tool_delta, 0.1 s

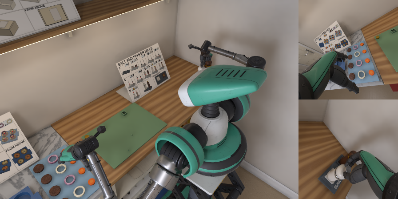R 389 851 1380, 0 100 0, 39 0 92, 16, tips 15 31 124, 23 61 124, 6 64 125, -10 42 56, -22 42 51. L -296 798 521, 0 100 0, 88 0 -47, 96, tips 15 12 123, 21 -106 124, 4 -106 125, -13 -107 122, -28 -104 102. Base. Camera 1037, 0 65 76, 100 0 0

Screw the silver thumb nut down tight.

R498501501500500520485t500512497i500498499m500490496r500500500l500500500 L500500500 B500500500
